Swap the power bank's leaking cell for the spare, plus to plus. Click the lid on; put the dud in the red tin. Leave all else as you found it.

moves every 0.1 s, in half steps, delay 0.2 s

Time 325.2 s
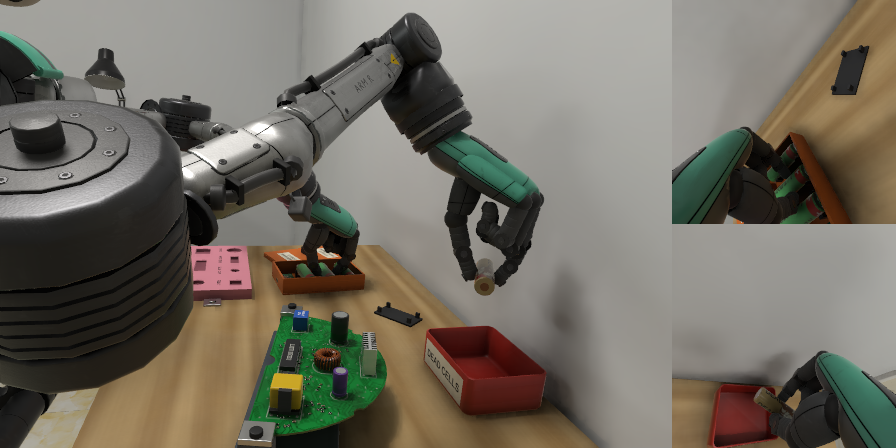C513 R539534359500600500595500470005t516533624i516561625m507545563r490543556l478542550e472513298 L500560430489594532405500469009t515470624i516437625m507455563r490457556l478458551e429509474

L484412552483488495500r500501503l500501503
L477434584473482490500t500499500m500501508r500502507l501502506e419480558
L470476604468478486500m499500505r500501504l500501503e395494564
L470512608467478484500m499499504r500500504
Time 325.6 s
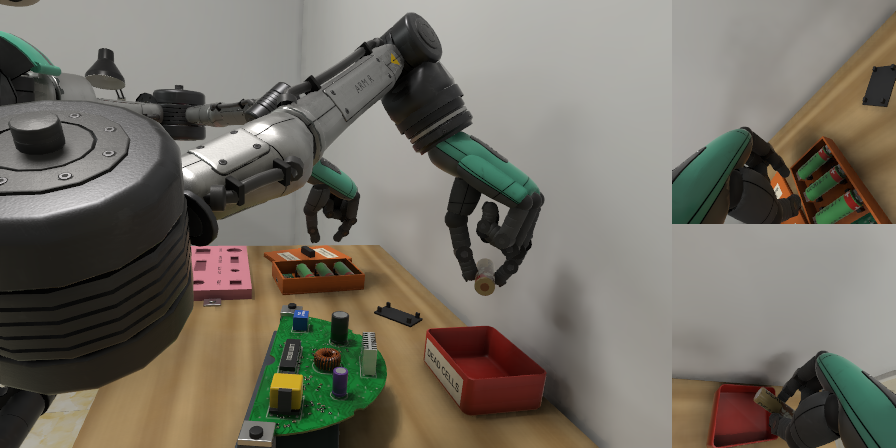C513 R539534359500600500595500470005t516533624i516561625m507545563r490543556l478542550e472513298 L499545435490596527406500465012t515473625i515435625m507456566r490458558l478459553e425504478

L473542588472480486500m500500502r500500502l500500502
Rt501515495 L481552560482486490500m500500502r500500502
L490542531490492495500m500500502r500500502
L496522512m500500502l500500502
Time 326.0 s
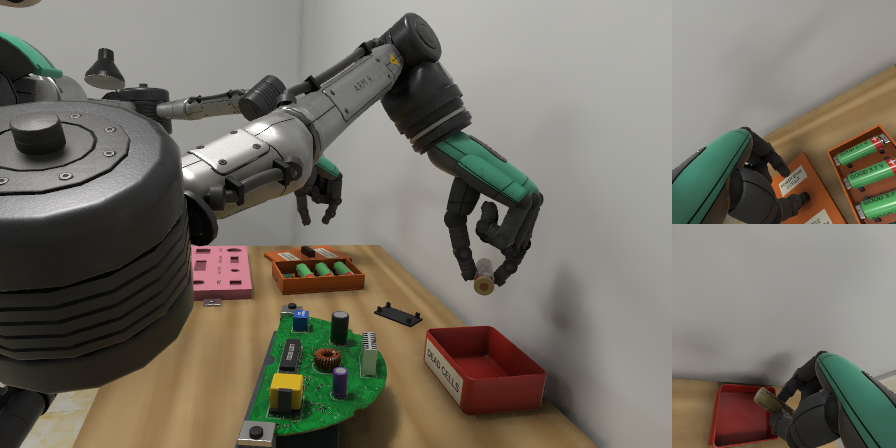C513 R539534359500600500595500470005t516533624i516561625m507545563r490543556l478542550e472514298 L493546454497600505412500452011t515472625i515435625m506456571r490459563l478461556e404505489

Lm500500502r500501501
Lr500501501
hold
L498502501t500502500i499497500l501500500
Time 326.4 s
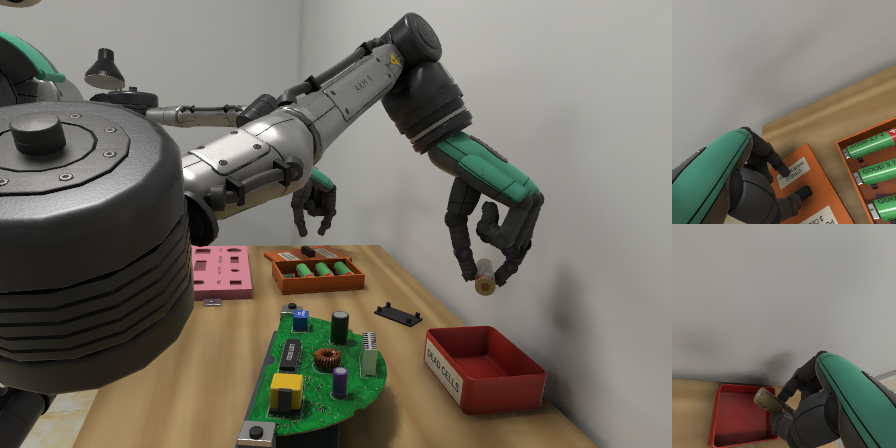C513 R539534359500600500595500470005t515533624i516561625m507545563r490543556l478542550e472514298 L492551457499600500414499449011t515472625i515435625m506456574r490460566l478461559e399506491

L491520503499498498500t500503500
L485540505i500497500
L485550505500498500500
L491548503
L496530501
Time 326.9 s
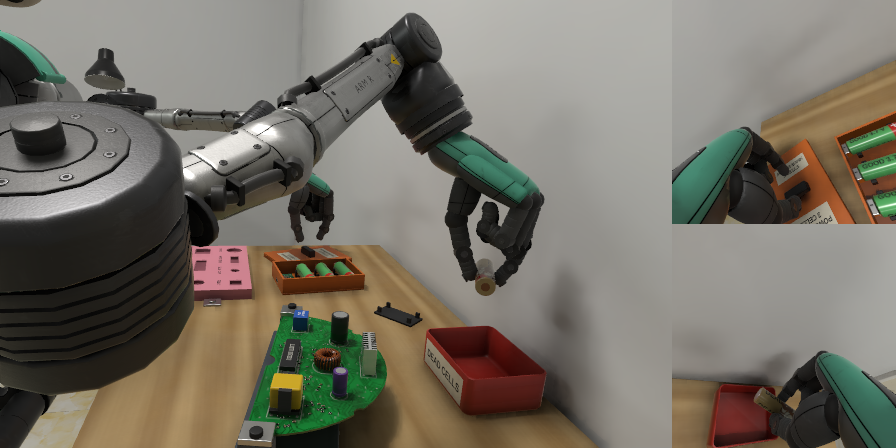C513 R539534359500600500595500470005t515533624i516561625m507545563r490543556l478542550e472514298 L491555458500600500415500448015t515474625i515432625m506456574r490460566l479461559e397507491

L500512500
hold
hold
Lt500496500i499502500
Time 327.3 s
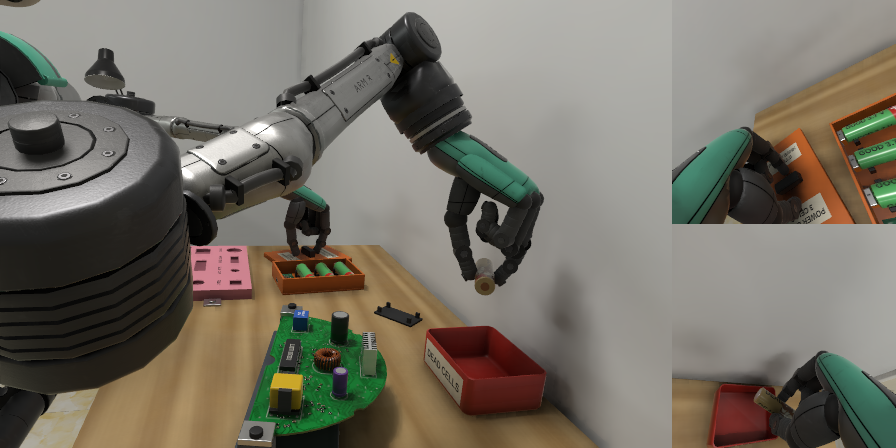C513 R539534359500600500595500470005t515533624i516561625m507545563r490543556l478542550e472514298 L490561458500600500415500448016t515475625i515432625m506456574r490460566l479461559e396508491

Lt501493500i500504500
hold
Lt501492499i501505500
Lt500493499i500505500
Lt500493499i499500500
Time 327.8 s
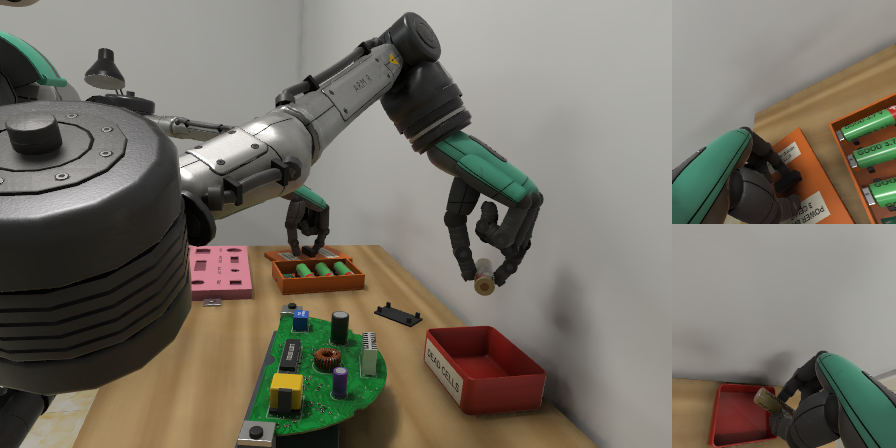C513 R539534359500600500595500470005t515533624i516561625m507545563r490543556l478542550e472514298 L490561458500600500415500448011t515472625i515435625m506456574r490460566l479461559e396508491

Lt500496500
Lt500497500i500498500
Lt500497500i500498500
Lt500496500
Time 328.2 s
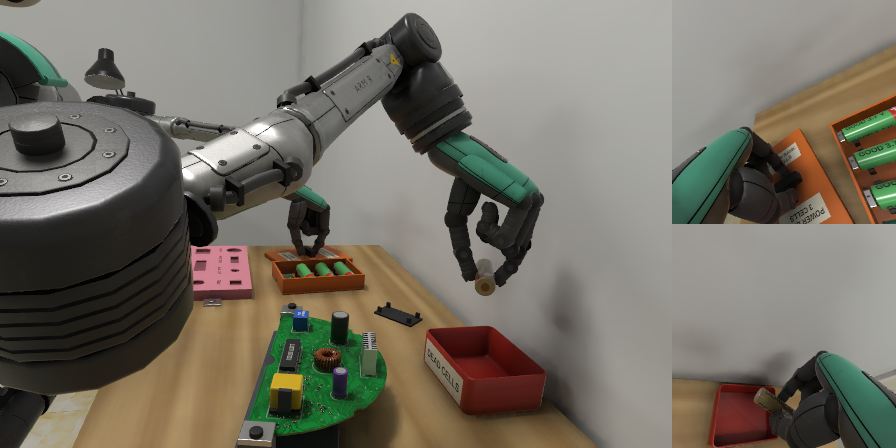C513 R539534359500600500595500470005t515533624i516561625m507545563r490543556l478542550e472514298 L490561458500600500415500448004t515465624i515436625m506456574r490460566l479461559e396508491

Lt500496500
Lt500495500
Lt500494500
Lt500497499i500501500
Lt501494498i501505499m500500499r500500499
Lt501490496i501510498m500500497r500500497l500500497
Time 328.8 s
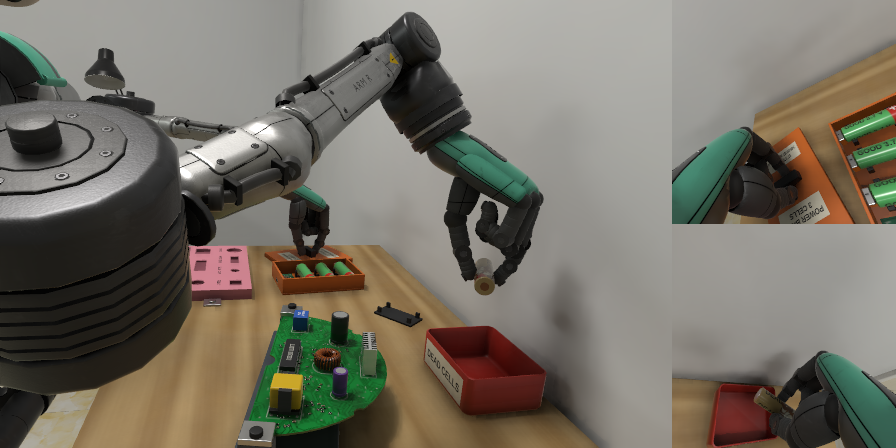C513 R539534359500600500595500470005t515533624i516561625m507545563r490543556l478542550e472514298 L490561458500600500415500448002t515462625i515435625m506456574r490460566l479461559e396508491

L501502502t501488495i501511497
L498486501m500500497r500500497
L499464498t501489496i501510497m500500497r500500497l501499498
L504432492500502500500m500500497r500500497l501499498
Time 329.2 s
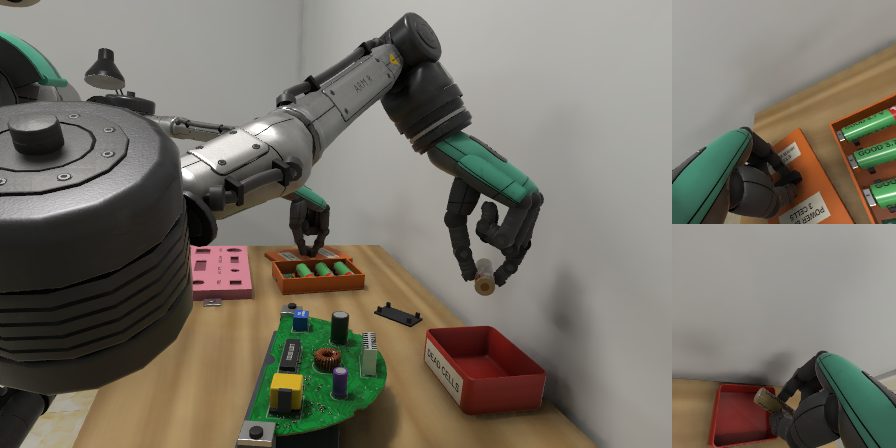C513 R539534359500600500595500470005t515533624i516561625m507545563r490543556l478542550e472514298 L490561458500600500415500448000t515460624i515437625m506456572r490460564l479460557e396508491

L508414480500506500500m500500497r500500497l501499498e515476499
L516420454500512500500m500500497r500500497l500500498
L524442430500520500500
L533474412500524500500i502510497m500500497r500499498l500500498
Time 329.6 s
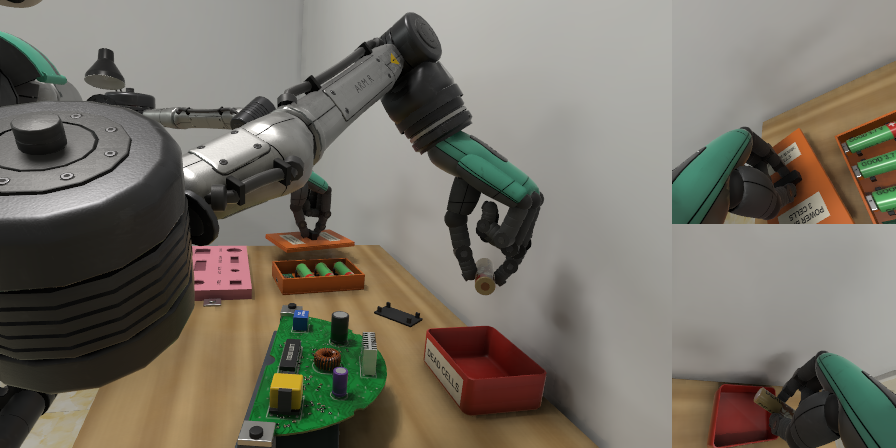C513 R539534359500600500595500470005t515533624i516561625m507545563r490543556l478542550e472514298 L491550457500600500414499449000t515459624i515437625m507456568r490460560l479459555e397506491

L533502412500526500500
L525522426500522500500m500500497l500499498
L516526448500516500500m500499498r499499499
L508518474
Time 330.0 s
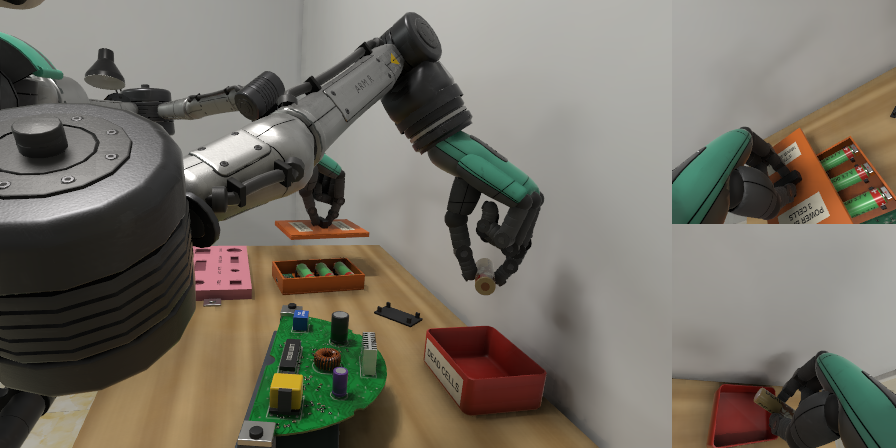C513 R539534359500600500595500470005t515533624i516561625m507545563r490543556l478542550e472514298 L496543441499600500407499462000t515459624i516437625m507456565r490459558l479459552e409505487

hold
Lr500498499
hold
hold
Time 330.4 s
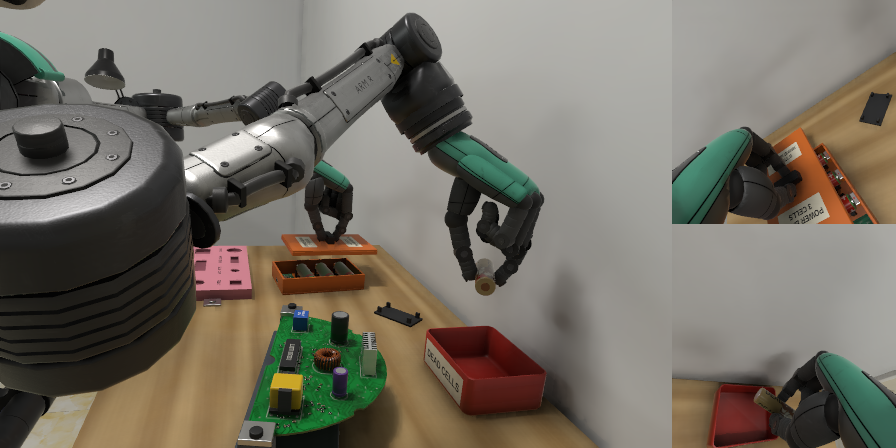C513 R539534359500600500595500470005t515533624i516561625m507545563r490543556l478542550e472514298 L499547435499600500405499469000t515459624i516437625m507455563r490459557l478459551e413507485

L490514491496498499500
L483528483493496498500
L482536485493496498500e491506503
L488532491496496499500
L493524492
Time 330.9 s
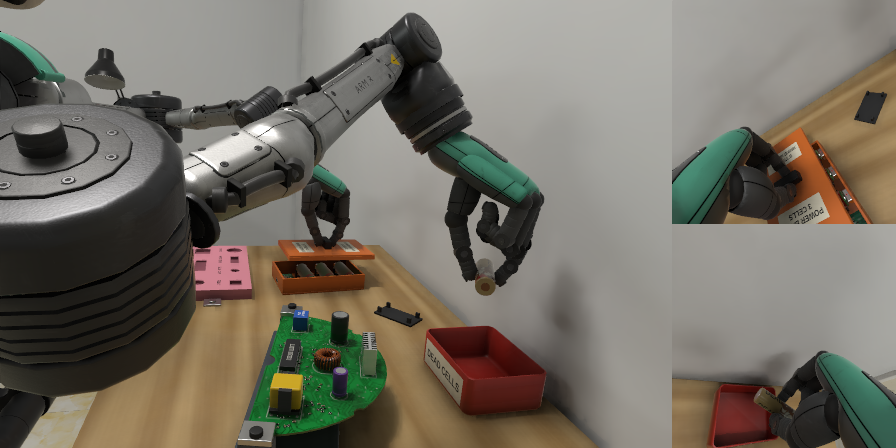C513 R539534359500600500595500470005t515533624i516561625m507545563r490543556l478542550e472514298 L497550433500600498405499468000t515459624i516437625m507455563r490457556l478459551e412508486

L494514489
L495504485
L491506480
L492506484504502501500
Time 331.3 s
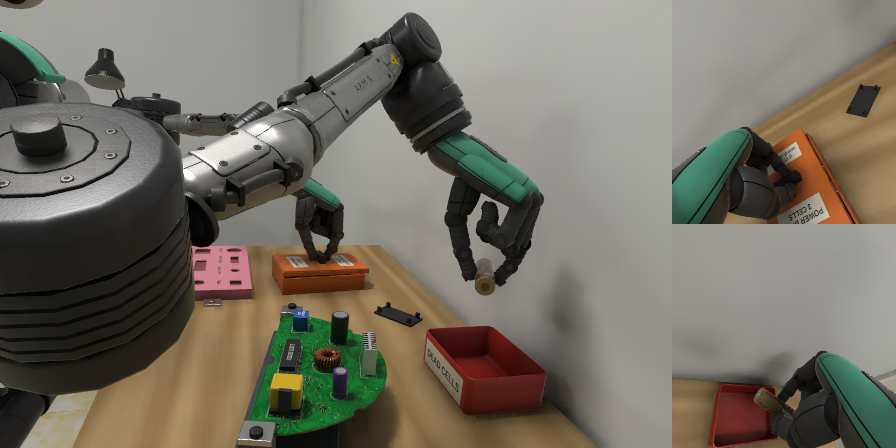C513 R539534359500600500595500470005t515533624i516561625m507545563r490543556l478542550e472514298 L495554431500600496406499466000t515459624i516437625m507455563r490457556l478459551e411509486

L494510489508502499500
L501506496508500497500
L499510498508500497500
L499518498
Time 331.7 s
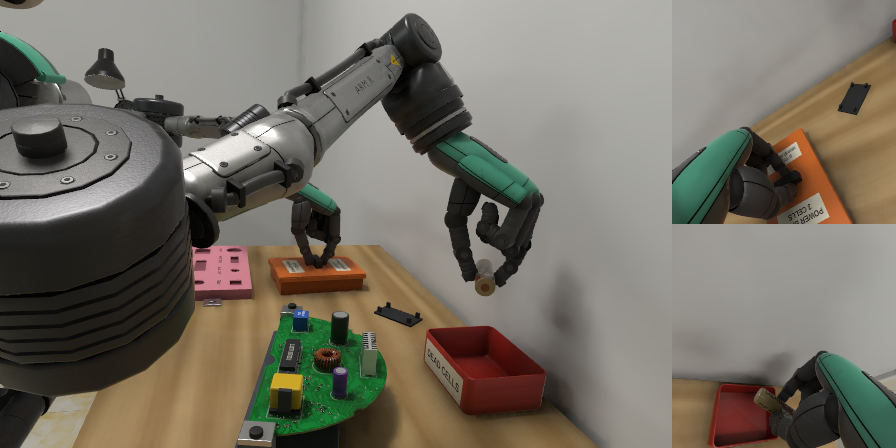C513 R539534359500600500595500470005t515533624i516561625m507545563r490543556l478542550e472514298 L494556428501600498406500467000t515459624i516437625m507455563r490457556l478459551e413509485

L500524500
L500526500
hold
L501516502
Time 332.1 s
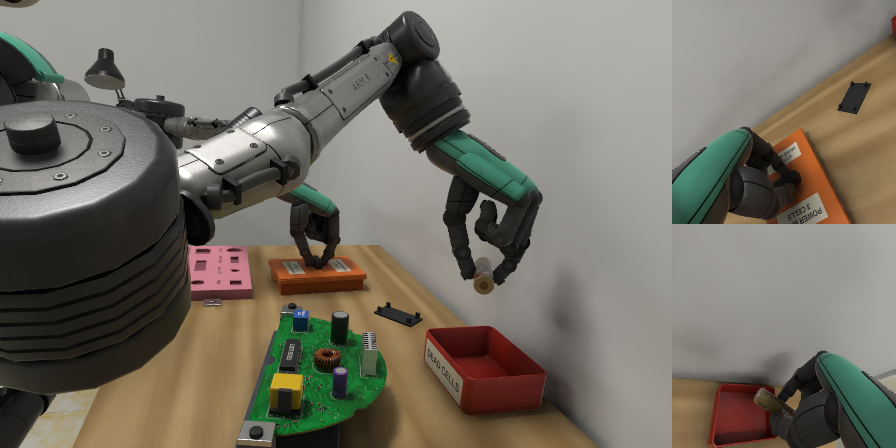C513 R539533359500600500595500470005t515533624i516561625m507545563r490543556l478542550e472514298 L494556428503600502406503467000t514459623i516437625m507455563r490457556l478459551e414510484

L501506504
L501504504
hold
hold
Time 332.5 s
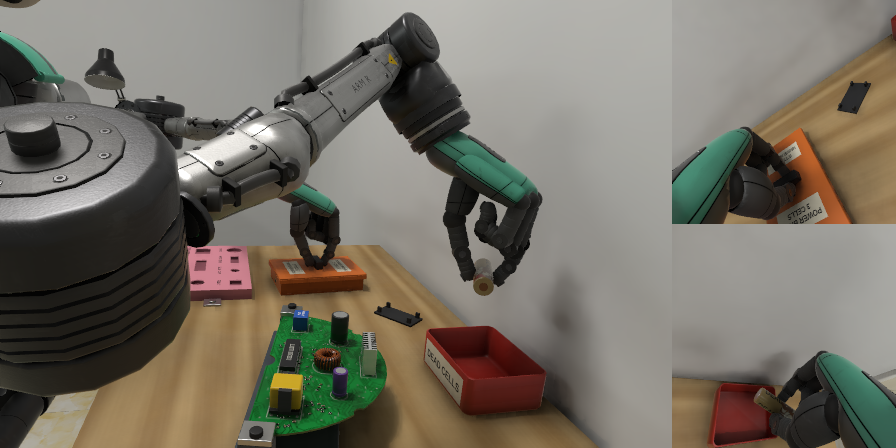C513 R539534359500600500595500470005t515533624i516561625m507545563r490543556l478542550e472514298 L494556428502600501406503467000t515459624i516437625m507455563r490457556l478459551e414510484

hold
hold
L500500500
hold
hold
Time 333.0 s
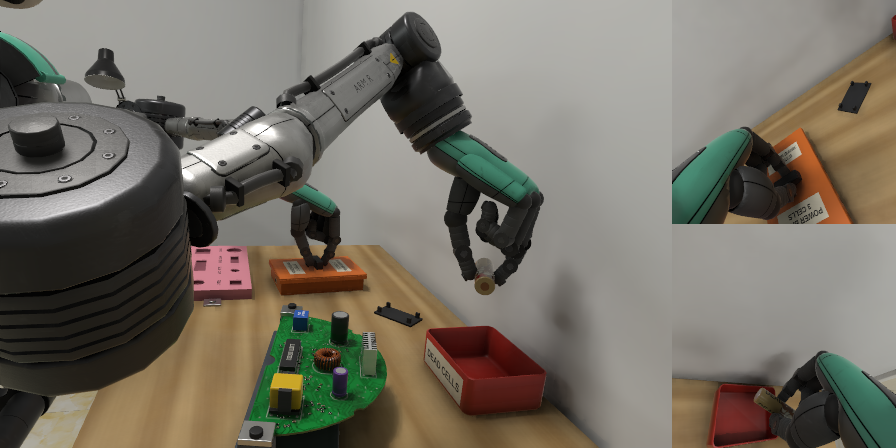C513 R539534359500600500595500470005t515533624i516561625m507545563r490543556l478542550e472514298 L494556428502600501406502467000t515459624i516437625m507455563r490457556l478459551e414510484

hold
L500498500
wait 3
R503524503 Lt500492498i500507498
R508550506 L500496500t500498499i500502499
R511572507500498500500 L500482500t500501500i500499500
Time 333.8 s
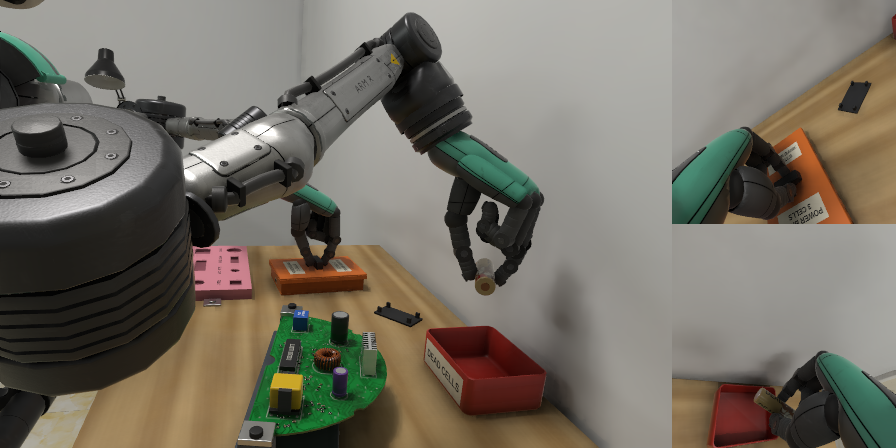C513 R539534359500600500595500470005t515533624i516561625m507545563r490543556l478542550e472514298 L494556428502600502406502467000t515459624i516437625m507455563r490457556l478459551e414510484

R511574507 L501462502i501499500
R506576504 L497434503t500502500i500498500
R501576504 L492414503t500508500i500495500m500501503r500501502l500501501
R500568500 L489400506t500514500i499492500m500501507r500500504l501503503
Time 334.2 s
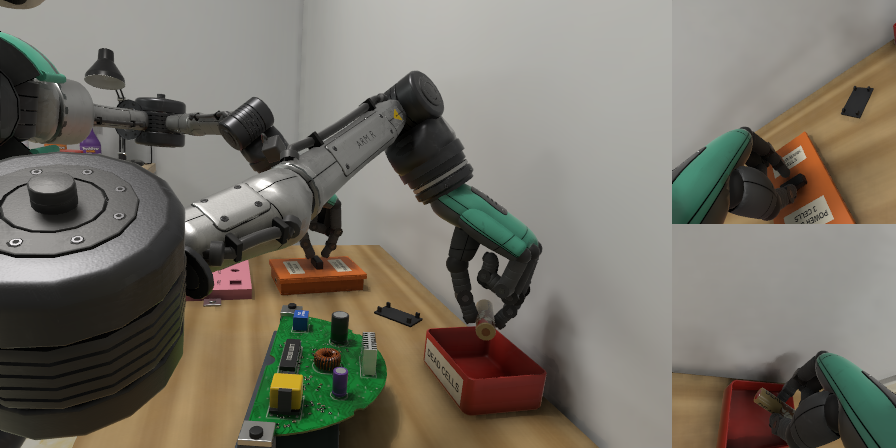C513 R542548361500600500596500471005t515533624i516561625m507545563r490543556l478542550e471519298 L495551429502600502406502467000t515460624i516436625m507455563r490457556l478459551e414509485

R500554500e494516496 L482400510499500503500i499495500m500502507r500501504l500502505e495462504
R500530500 L463420521i500499500m500500506r500503504
R498510501 L443446531499500503500t500503500i500502500m500500504r500502504l500500502
L439474532497500503500r500501505l501500502
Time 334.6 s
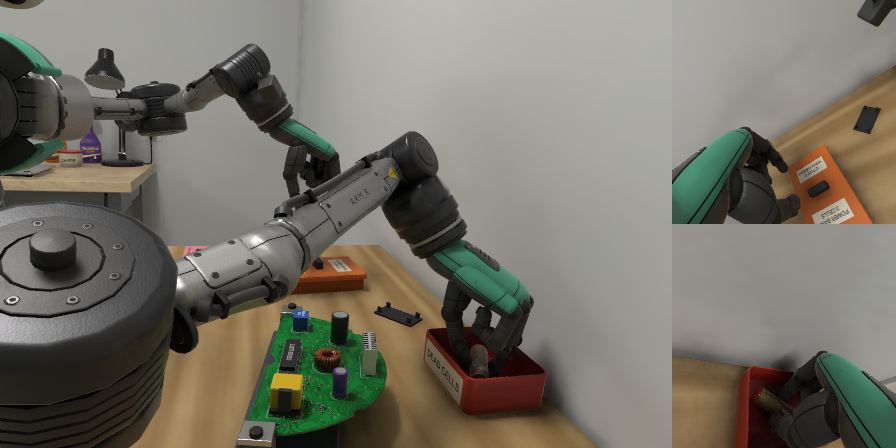C513 R542561361500600500596500471005t515533624i516561625m507545563r490543556l478542550e470525298 L492532430502600501406502467016t515473624i515428625m507457570r490458560l478461555e414503485

L448490527m500500502r500499503
L471500514r500500502l501500502
L489500504501500502500r500500501l500500502
hold
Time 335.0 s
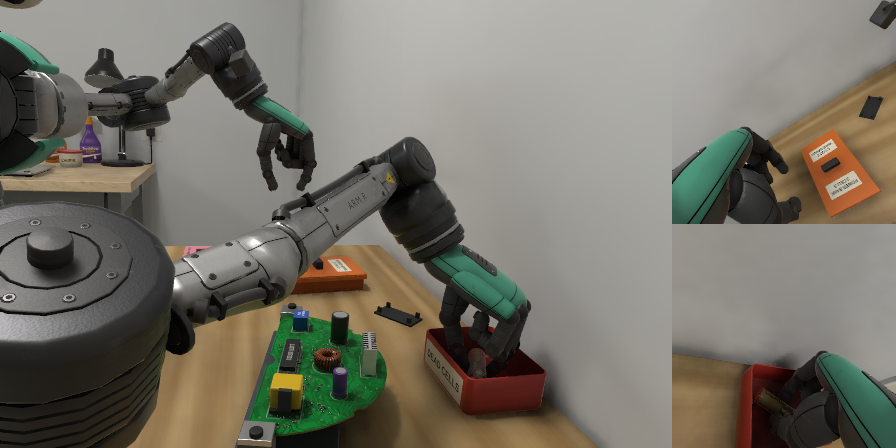C513 R542561361500600500596500471005t515533624i516561625m507545563r490543556l478542550e470525298 L481527436501600500406501467017t514475624i515430625m507457573r490460565l479461557e403500489

Ll500500501
hold
hold
Rt501511497i502488496
Rt500504499i500496499
